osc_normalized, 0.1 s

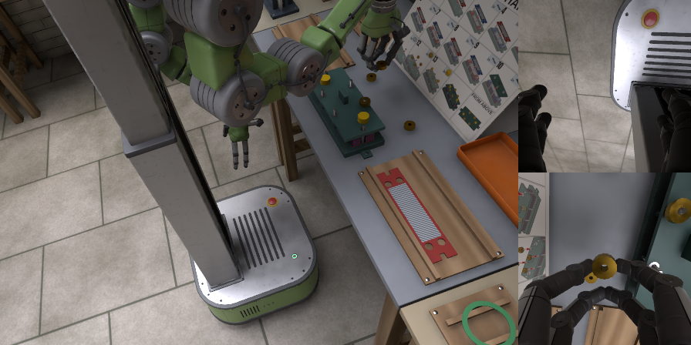R 473 -5 912, -1 -1 -100, -98 -19 2, 19, tips 19 -18 146, 18 18 146, -18 5 145, -18 -5 145. L 66 215 525, -24 12 -96, -2 -99 -12, 126, tips 18 74 147, 18 -74 147, -18 -74 147, -18 74 147. Base. Camera 22 -769 1601, 7 62 -78, 94 -30 -15

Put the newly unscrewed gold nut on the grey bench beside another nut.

[0.030, 0.004, -0.081, 0.002, 0.005, -0.090, 0.93, 0.000, 0.000, 0.000, 0.000, 0.000, 0.000, 0.000, 0.000, 0.000, 0.000, 0.000, 0.000, 0.000, 0.000, 0.000, 0.000, 0.000, 0.000, -1.00, 0.000, 0.000, 0.000, 0.000, 0.000, 0.000, 0.000, 0.000, 0.000, 0.000, 0.000, 0.000, 0.000, 0.000, 0.000]
